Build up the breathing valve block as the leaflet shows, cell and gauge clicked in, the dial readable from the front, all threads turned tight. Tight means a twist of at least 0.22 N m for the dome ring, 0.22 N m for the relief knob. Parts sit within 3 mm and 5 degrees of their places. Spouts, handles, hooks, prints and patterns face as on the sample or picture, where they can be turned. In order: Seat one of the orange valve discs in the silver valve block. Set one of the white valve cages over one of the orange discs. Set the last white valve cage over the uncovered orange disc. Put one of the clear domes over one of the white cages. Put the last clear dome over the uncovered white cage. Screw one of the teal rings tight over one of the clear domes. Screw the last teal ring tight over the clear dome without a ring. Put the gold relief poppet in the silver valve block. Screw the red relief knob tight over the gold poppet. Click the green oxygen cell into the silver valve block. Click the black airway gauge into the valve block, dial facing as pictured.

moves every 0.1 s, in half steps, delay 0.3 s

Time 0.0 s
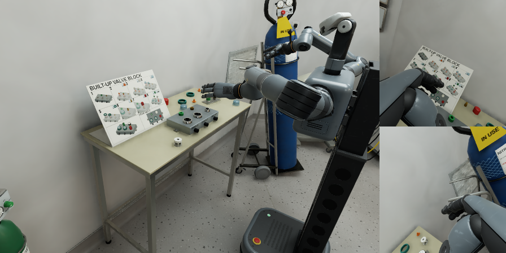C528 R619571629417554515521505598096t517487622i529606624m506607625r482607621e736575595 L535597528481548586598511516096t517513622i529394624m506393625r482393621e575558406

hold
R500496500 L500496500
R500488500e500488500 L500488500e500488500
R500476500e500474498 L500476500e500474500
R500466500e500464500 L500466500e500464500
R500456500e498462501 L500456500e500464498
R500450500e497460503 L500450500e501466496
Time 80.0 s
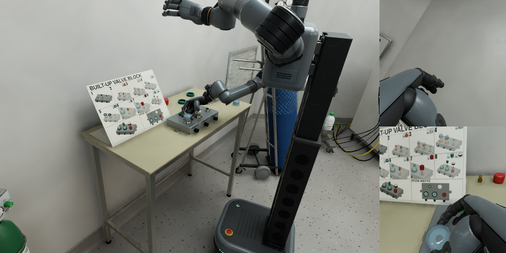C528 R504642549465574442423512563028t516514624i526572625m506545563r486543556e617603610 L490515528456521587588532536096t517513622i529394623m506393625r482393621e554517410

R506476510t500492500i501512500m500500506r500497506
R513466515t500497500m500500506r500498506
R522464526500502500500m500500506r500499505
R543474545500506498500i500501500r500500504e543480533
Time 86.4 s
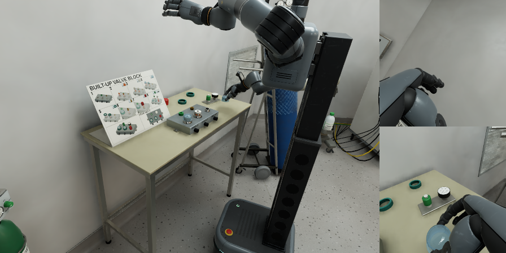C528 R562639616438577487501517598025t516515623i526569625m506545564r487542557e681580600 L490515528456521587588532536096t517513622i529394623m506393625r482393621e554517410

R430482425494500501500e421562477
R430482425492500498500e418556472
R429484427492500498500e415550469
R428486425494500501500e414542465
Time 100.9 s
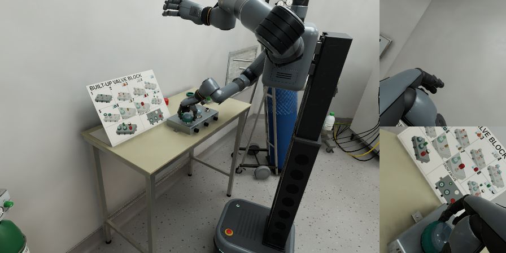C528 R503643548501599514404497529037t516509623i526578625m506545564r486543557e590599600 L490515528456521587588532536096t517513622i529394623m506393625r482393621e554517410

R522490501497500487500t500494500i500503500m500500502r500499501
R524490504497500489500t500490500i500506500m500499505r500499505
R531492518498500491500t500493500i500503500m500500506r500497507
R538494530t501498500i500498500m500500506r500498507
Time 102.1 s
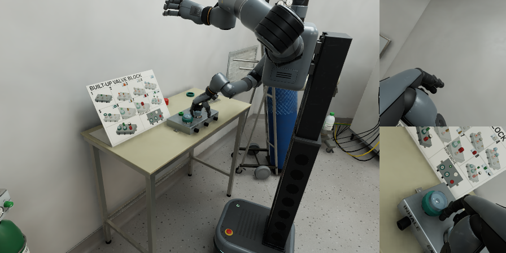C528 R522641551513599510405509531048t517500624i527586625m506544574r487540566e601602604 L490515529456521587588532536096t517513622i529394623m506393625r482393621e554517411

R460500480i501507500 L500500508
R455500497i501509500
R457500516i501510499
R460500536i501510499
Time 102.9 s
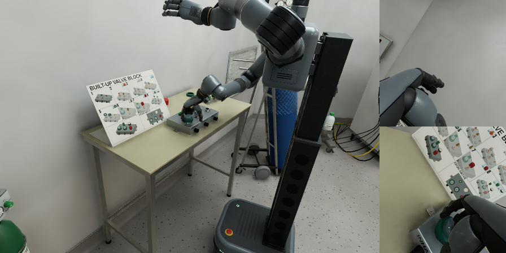C528 R509641543513599511404510528055t517500624i528598624m506544575r487540567e590600597 L489515527456521587587532536096t517513622i529394623m506393625r482393621e555517410

R546500523i499492501e537504527 L503498497
R551500502i499490502e535508517
R548500481i499488502e526510502
R541500458i499486502e513510489
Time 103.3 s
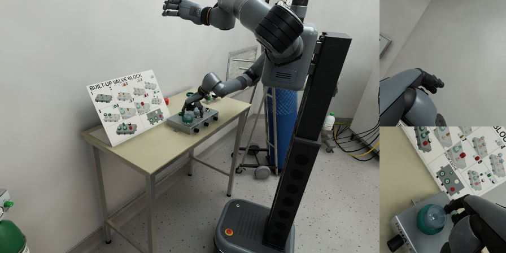C528 R514641554513599511405509529056t517500624i529602623m506544575r487540567e597600604 L489515529456521587588532536096t517513622i529394623m506393625r482393621e554516411

R525500438i499489501 L502500492
R505500429
R481500442i500503500
R467502459i501505500
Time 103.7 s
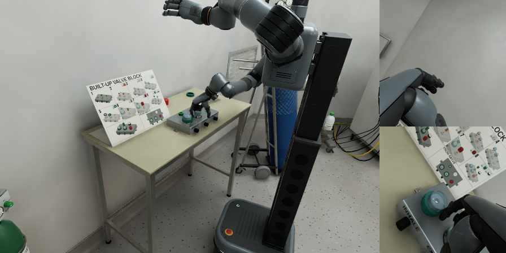C528 R522641549513599510405509531048t517500624i527584625m506544575r487540567e600602603 L490515529456521587588533536096t517513622i529394623m506393625r482393621e554517411

R457502481i501506500 L498500508
R456500502i501507499
R460498521i501508499 L502498507
R462500536i501508499
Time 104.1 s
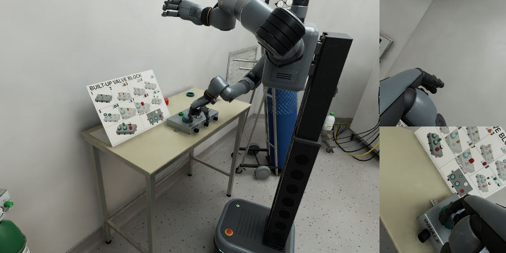C528 R517641538513598511405510529049t517500624i527586625m506544575r487540567e595602596 L489515527456521587587532536096t517513622i529394623m506393625r482393621e555517410

R462504544502502507500i501507499e490488522 L500500502
R465508543505504514500i500502500
R477510534504502515500i500499500
R491508520504500515500i500497501
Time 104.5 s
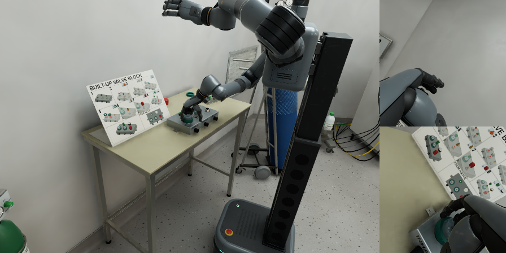C528 R507642543512599511404508528053t517500624i528595624m506544575r487540567e590600596 L489515527456521587587532536096t517513622i529394623m506393625r482393621e554516411

R497504505 L501500494
R499502498501500504500
hold
hold
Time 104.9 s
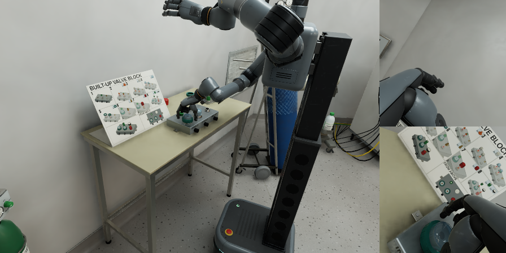C528 R504643548502599514404498529052t517500624i528593625m506544575r487540567e591599599 L490515528456521587588532536096t517513622i529394623m506393625r482393621e554517411

hold
hold
R512494501498500491500
R523490499496500485500
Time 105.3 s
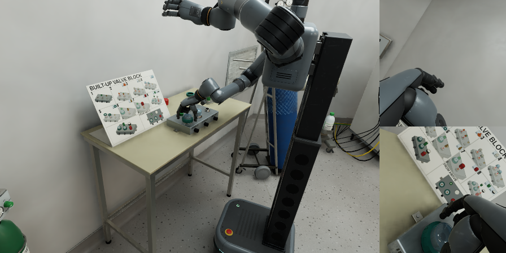C528 R503643548501599514404497529052t517500624i528593625m506544575r487540567e591599599 L490515528456521587588532536096t517513622i529394623m506393625r482393621e554517410

R525490500496500485500
R522492503497500487500
R526496519498500491500i500497500
R536498531i499493501
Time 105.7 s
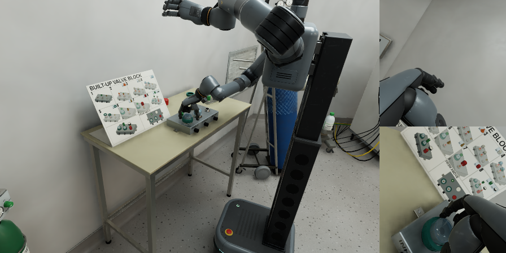C528 R507642548510599512404506529053t517500624i528595625m506544575r487540567e592600599 L489515528456521587588532536096t517513622i529394623m506393625r482393621e554517410

R547498526i499489501
R554498507i499487502e534504523
R550500481i499486502
R541500458i499487502
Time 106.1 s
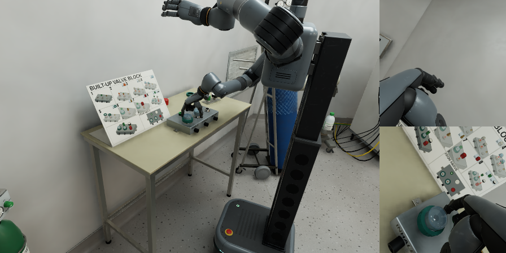C528 R512641553513599511405510529056t517500624i529601624m506544575r487540567e595600602 L489515528456521587588532536096t517513622i529394623m506393625r482393621e555517410

R522500442i499491501
R501500436i500498500 L496500491
R482502446i500502500
R468502461i501506499
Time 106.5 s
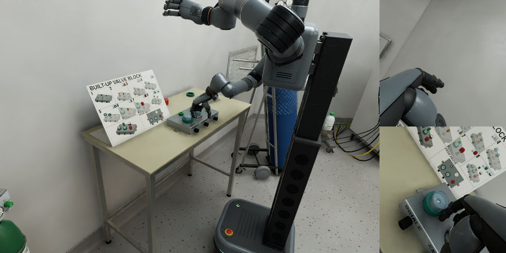C528 R522641550513599510405509530048t517500624i527585626m506544575r487540567e601602604 L490515529456521587588532536096t517513622i529394623m506393625r482393621e554517411

R460500480i501508499 L501500506
R455498497i501510499
R455498518i501511499
R458500537i501511499e484486517 L500500502
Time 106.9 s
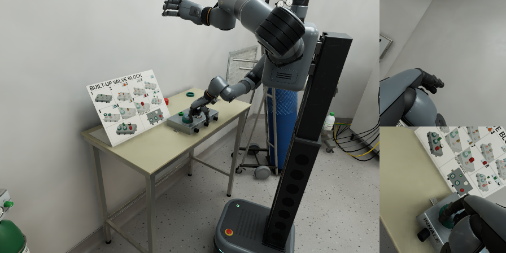C528 R518641539514598511405510529048t517500624i527584625m506544575r487540567e596603596 L490515527456521587587532536096t517513622i529394623m506393625r482393621e555517410

R462504546502502509500i501508499e490488524
R465508543505502514500 L502500509
R478508532504502515500i500498500
R489508518504500515500i500496501
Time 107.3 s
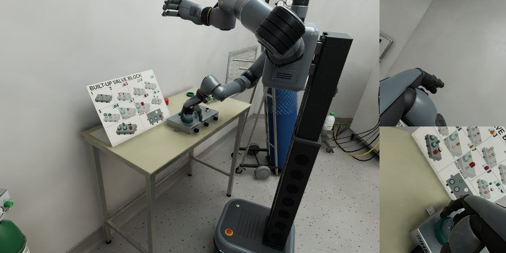C528 R508641542513599511404510528054t517500624i528596624m506544575r487540567e590600595 L489515527456521587587532536096t517513622i529394623m506393625r482393621e555517410

R497506505503500511500i500496501 L499500494
hold
hold
Ri500499500
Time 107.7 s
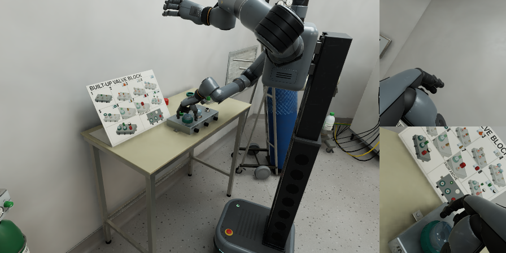C528 R504643548502599514404498529052t517500624i528594625m506544575r487540567e591599599 L490515528456521587588532536096t517513622i529394623m506393625r482393621e554516411

R502500500499500498500
R512494501498500491500
R521490499495500486500
R523490499496500485500
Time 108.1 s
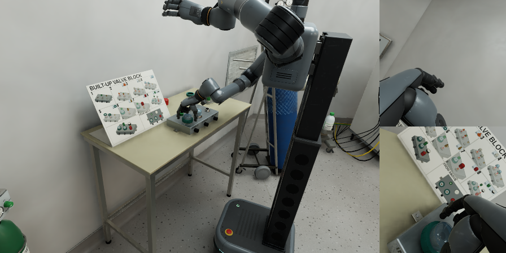C528 R504643548502599514404498529052t517500624i528592625m506544575r487540567e591599599 L490515528456521587588532536096t517513622i529394623m506393625r482393621e554517411

R522492503497500487500
R526496519498500493500
R533498533i499493501
R545500525i499490502
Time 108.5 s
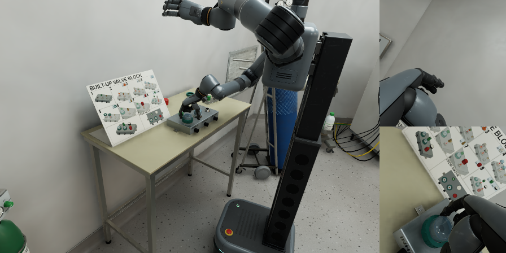C528 R508642548511599511404507529054t517500624i528596624m506544575r487540567e592600599 L489515528456521587588532536096t517513622i529394623m506393625r482393621e554517411

R554500507i499488502
R552500482i499486502e523506508
R544500461i499485502
R537500449i499491500
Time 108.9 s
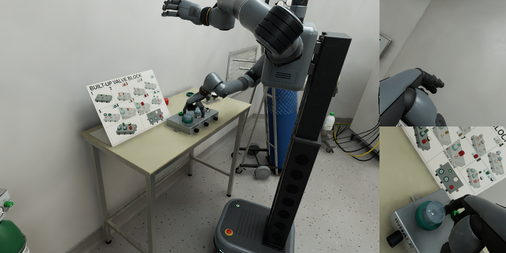C528 R516641555513599511405509530055t517500624i528600624m506544575r487540567e600601604 L489515529456521587588532536096t517513622i529394623m506393625r482393621e554517411

R528500460500496498500i500498500 L496500491
R511500505i500504500
R490500549i501507500 L501500504
R469500558
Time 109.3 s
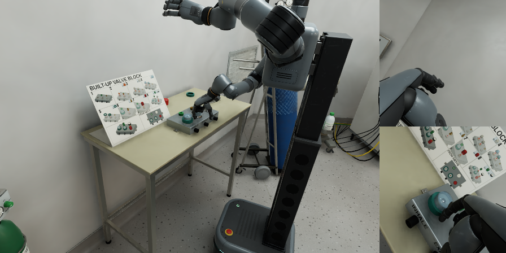C528 R524641547513599511405509529048t517500624i527585625m506544575r487540567e602603603 L490515528456521587588532536096t517513622i529394623m506393625r482393621e554517411

R450500544i500504499
R439500516e459486498
R434500490500500502500i500501500
R442504476494502509500
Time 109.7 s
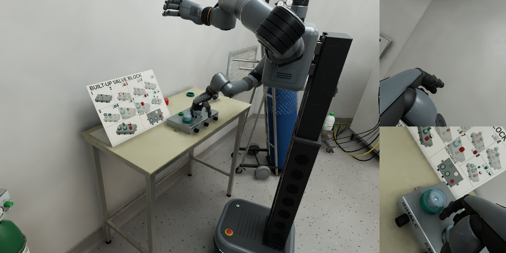C528 R520641556513599511405510529051t517500624i528591625m506544575r487540567e603602606 L490515528456521587587532536096t517513622i529394623m506393625r482393621e555517410

R454508468488502514500
R472510471488500518500
R485508478488494518500
R493506486489464510500
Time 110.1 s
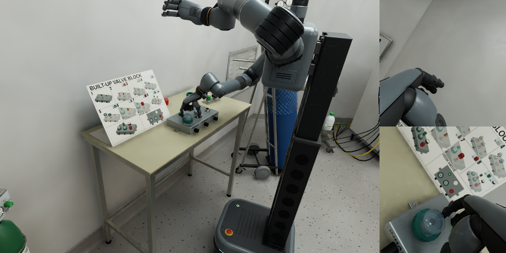C528 R506643552509599506405507529052t517500624i528592625m506544575r487540567e594600602 L489515527456521587588532536096t517513622i529394623m506393625r482393621e555517410

R495504495495430503500e504468567
R497502497498414501500
R496502499498410500500m500500502
R497502497498410500500
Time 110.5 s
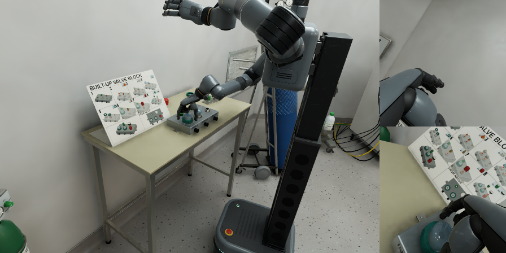C528 R503643548500600501400500502052t517500624i528592625m506544573r487540567e596597609 L490515528456521587587532536096t517513622i529394623m506393625r482393621e554517410

R499502498498410500500m500500502
R499502496500410498500
R499502496500412498500
R499502498499414498500m500501502
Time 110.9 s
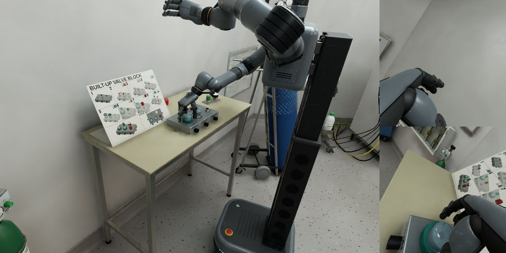C528 R503644548500600500421500439051t517500624i528592625m506543574r487540567e589583622 L490515528456521587587532536096t517513622i529394623m506393625r482393621e554517410

R500500498499418498500
R503498495499446498500m500501502
Rm500500502
R502500499500496500500m500500501
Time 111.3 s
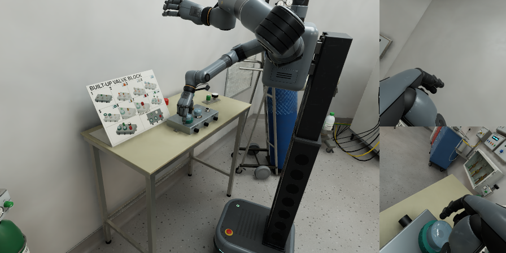C528 R502644547500600501474501404052t517500624i528592625m506544575r487540567e574569622 L490515528456521587587532536096t517513622i529394623m506393625r482393621e554517410

hold
hold
R500500500t500502500i500499500m500500499
Rt500505500i500496500
